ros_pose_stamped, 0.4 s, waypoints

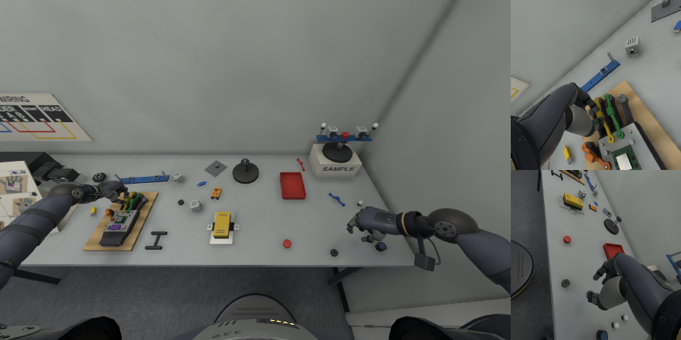R 341 -329 144, 0 0 -100, 65 76 0, 13, tips 15 27 124, 15 67 125, 6 43 74, -10 40 66, -22 39 59. L 526 560 63, 2 0 -100, -100 -2 -2, 3, tips 15 -35 124, 15 -61 125, 7 -45 63, -10 -42 56, -22 -42 51. Base. Head 0 48. Camera 129 0 689, 67 0 -74, 0 -100 0
right_pose: {position: {x: 0.3406, y: -0.3291, z: 0.1435}, orientation: {x: 0.344, y: 0.939, z: -0.003, w: 0.000}}
right_gripper: {position: 0.0129}
right_thumb: {thumb_x: 0.0147, thumb_y: 0.0272, thumb_z: 0.1239}
right_index: {index_x: 0.0147, index_y: 0.0670, index_z: 0.1250}
right_middle: {middle_x: 0.0065, middle_y: 0.0431, middle_z: 0.0736}
right_ring: {ring_x: -0.0098, ring_y: 0.0401, ring_z: 0.0657}
right_little: {little_x: -0.0217, little_y: 0.0395, little_z: 0.0590}
left_pose: {position: {x: 0.5258, y: 0.5597, z: 0.0627}, orientation: {x: -0.715, y: 0.699, z: -0.005, w: 0.008}}
left_gripper: {position: 0.0032}
left_thumb: {thumb_x: 0.0153, thumb_y: -0.0346, thumb_z: 0.1239}
left_index: {index_x: 0.0155, index_y: -0.0608, index_z: 0.1250}
left_middle: {middle_x: 0.0068, middle_y: -0.0448, middle_z: 0.0631}
left_ring: {ring_x: -0.0097, ring_y: -0.0420, ring_z: 0.0560}
left_little: {little_x: -0.0221, little_y: -0.0416, little_z: 0.0509}
base: {forward: 0.0000, left: 0.0000, turn_left: 0.000}
head: {pan: 0.000, tilt: 0.836}

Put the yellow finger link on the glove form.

right_pose: {position: {x: 0.3742, y: -0.3364, z: 0.1381}, orientation: {x: 0.354, y: 0.935, z: -0.003, w: 0.000}}
right_gripper: {position: 0.0143}
right_thumb: {thumb_x: 0.0148, thumb_y: 0.0270, thumb_z: 0.1239}
right_index: {index_x: 0.0148, index_y: 0.0680, index_z: 0.1250}
right_middle: {middle_x: 0.0063, middle_y: 0.0436, middle_z: 0.0732}
right_ring: {ring_x: -0.0098, ring_y: 0.0402, ring_z: 0.0658}
right_little: {little_x: -0.0215, little_y: 0.0395, little_z: 0.0591}
left_pose: {position: {x: 0.5254, y: 0.5598, z: 0.0627}, orientation: {x: -0.715, y: 0.699, z: -0.005, w: 0.008}}
left_gripper: {position: 0.0035}
left_thumb: {thumb_x: 0.0153, thumb_y: -0.0332, thumb_z: 0.1239}
left_index: {index_x: 0.0154, index_y: -0.0611, index_z: 0.1252}
left_ring: {ring_x: -0.0098, ring_y: -0.0421, ring_z: 0.0559}
left_little: {little_x: -0.0216, little_y: -0.0418, little_z: 0.0515}
